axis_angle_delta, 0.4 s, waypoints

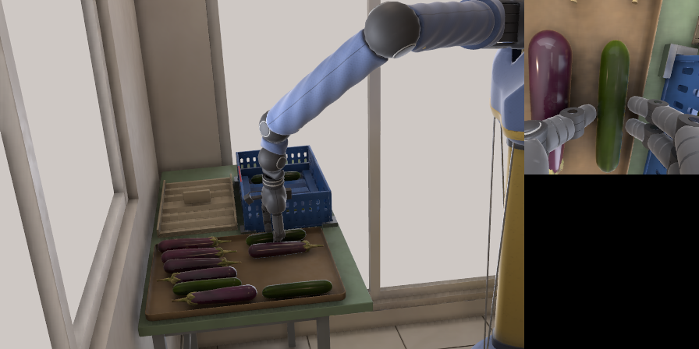R 429 -808 888, -19 -9 -98, -87 -46 21, 38, tips 0 -31 176, 15 29 178, -15 29 178. Base. Camera 2005 -266 1765, -87 -31 -38, -31 95 -7

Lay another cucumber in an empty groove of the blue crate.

position: 0.0 0.0 0.0; rotation: -0.75 -0.28 -0.60 0.8; gripper: 3.1; thumb: 0.0 0.3 0.1; index: 0.0 -0.5 0.0; middle: 0.0 -0.4 0.0
base: 0.0 0.0 0.0
